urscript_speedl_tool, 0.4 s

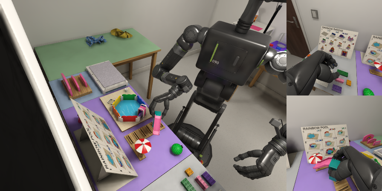R 129 691 562, -17 77 -61, -98 -17 6, 29, tips 16 23 124, 21 68 125, 3 67 125, -12 65 122, -27 64 109. L 419 620 285, -60 76 23, 36 0 93, 18, tips 15 -30 125, 21 -63 125, 4 -63 126, -12 -63 122, -27 -65 109. Base. Camera 884, 5 70 71, 100 -8 0

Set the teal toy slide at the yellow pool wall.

speedl(in_tool([-0.115, 0.178, -0.087, 0.37, 0.21, -0.57]), a=5) # right
rq_move(217) # right
set_thumb([0.000, 0.000, 0.000]) # right
set_index([0.000, 0.000, 0.000]) # right
set_middle([0.000, 0.000, 0.000]) # right
set_ring([0.000, 0.000, 0.000]) # right
set_little([0.000, 0.000, 0.000]) # right
speedl(in_tool([0.001, 0.001, 0.000, 0.00, 0.00, 0.00]), a=5) # left
rq_move(209) # left
set_thumb([0.000, 0.000, 0.000]) # left
set_index([0.000, 0.000, 0.000]) # left
set_middle([0.000, 0.000, 0.000]) # left
set_ring([0.000, 0.000, 0.000]) # left
set_little([0.000, 0.000, 0.000]) # left
set_base([0.000, 0.000, 0.000])
